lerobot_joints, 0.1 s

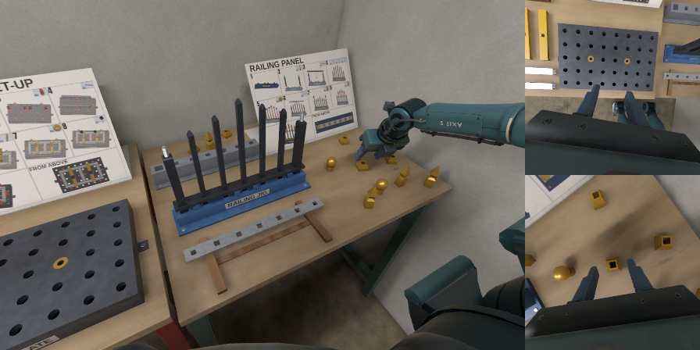R joints 98 77 -121 76 -94 43 23, 501 -599 59, 42 -16 -89, -35 -94 0, 52. L joints 147 69 -120 125 -74 85 43, 387 273 313, 33 -6 -94, -17 -99 0, 45. Torso joints 354. Base. Head -27 41. Camera 104 -37 510, 67 -34 -66, -45 -89 0
{"right_j1.pos": 98.4, "right_j2.pos": 77.5, "right_j3.pos": -120.8, "right_j4.pos": 75.7, "right_j5.pos": -93.6, "right_j6.pos": 43.3, "right_j7.pos": 23.4, "right_grip.pos": 47, "left_j1.pos": 147.1, "left_j2.pos": 68.6, "left_j3.pos": -119.9, "left_j4.pos": 125.2, "left_j5.pos": -74.3, "left_j6.pos": 84.6, "left_j7.pos": 43.3, "left_grip.pos": 41, "t1.pos": 354.3, "forward.pos": 0.0, "left.pos": 0.0, "turn_left.pos": 0.0, "pan.pos": -26.5, "tilt.pos": 41.2}

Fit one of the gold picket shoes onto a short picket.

{"right_j1.pos": 94.4, "right_j2.pos": 75.0, "right_j3.pos": -121.1, "right_j4.pos": 72.5, "right_j5.pos": -91.2, "right_j6.pos": 39.2, "right_j7.pos": 23.1, "right_grip.pos": 47, "left_j1.pos": 147.1, "left_j2.pos": 68.6, "left_j3.pos": -119.9, "left_j4.pos": 125.2, "left_j5.pos": -74.3, "left_j6.pos": 84.6, "left_j7.pos": 43.4, "left_grip.pos": 41, "t1.pos": 354.3, "forward.pos": 0.0, "left.pos": 0.0, "turn_left.pos": 0.0, "pan.pos": -26.5, "tilt.pos": 41.2}
